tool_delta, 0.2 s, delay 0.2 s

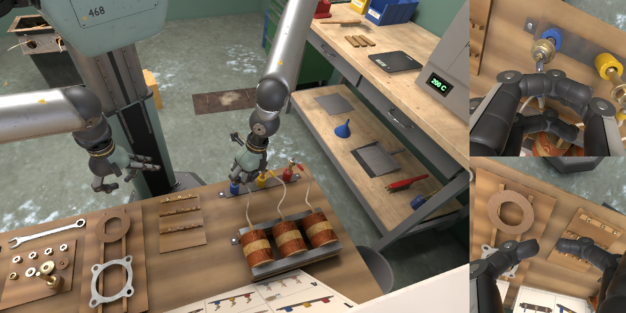R -305 606 395, 0 100 0, 74 0 67, 17, tips 0 -18 129, 23 101 131, 0 16 130, -23 103 129. L 45 652 449, -17 98 -7, 81 18 56, 4, tips 0 2 131, 23 22 98, 0 -20 134, -23 22 97. Base. Camera 762, 2 77 64, 100 -3 0

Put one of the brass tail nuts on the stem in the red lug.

R500500500500500500501t500500500i500502498m500500500r500500500 L500500500500500500521t500517505i500500501m500497506 B500500500
